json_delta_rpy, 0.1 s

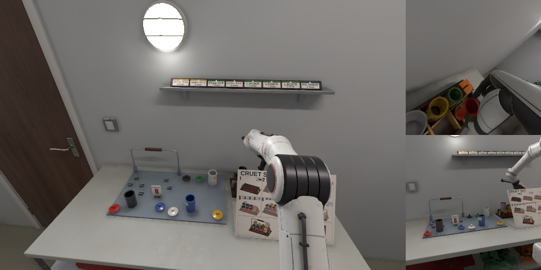R 770 -129 130, -2 0 -100, 39 -92 0, 27, tips 22 34 176, 21 100 178, 9 64 89, -15 60 80, -31 59 73. Base. Camera 33 164 785, 87 7 -49, 8 -100 0

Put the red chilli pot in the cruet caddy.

{"arm": {"position": {"x": 0.1, "y": 0.1, "z": -6.4}, "grip": 0.09}}
